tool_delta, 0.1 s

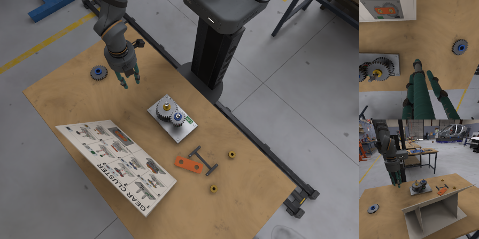R -180 786 442, 0 100 0, -100 0 3, 46. Base. Camera 953, 3 94 33, 100 -3 0

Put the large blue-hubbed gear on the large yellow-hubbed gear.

R470546506500500502500 B500500500
